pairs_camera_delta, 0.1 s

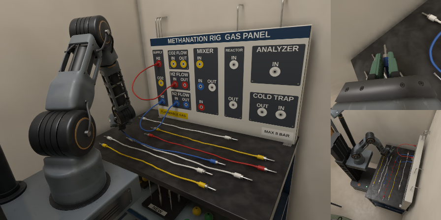R -233 62 1026, -34 25 91, 92 -11 38, 14. Base. Camera 485, -10 -93 -35

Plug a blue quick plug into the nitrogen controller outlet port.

position x=+25 y=-13 z=-24 rotation rx=+0.0 ry=+6.8 rz=+6.0 grip=-14
